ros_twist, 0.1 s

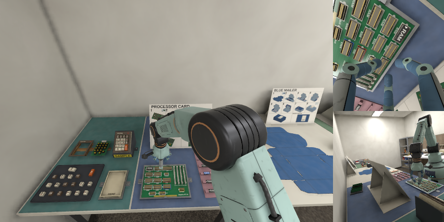R 473 221 66, 0 0 -100, 100 -1 0, 31, tips 0 -24 147, 20 11 147, -20 12 147. Base. Camera 63 207 690, 83 -3 -56, -4 -100 0

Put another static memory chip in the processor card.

twist: {linear: {x: 0.008, y: -0.291, z: -0.005}, angular: {x: 0.00, y: 0.00, z: 0.00}}
gripper: {position: 0.032}
thumb: {thumb_x: 0.000, thumb_y: 0.000, thumb_z: 0.000}
index: {index_x: 0.000, index_y: 0.000, index_z: 0.000}
middle: {middle_x: 0.000, middle_y: 0.000, middle_z: 0.000}
cmd_vel: {linear: {x: 0.000, y: 0.000}, angular: {z: 0.00}}
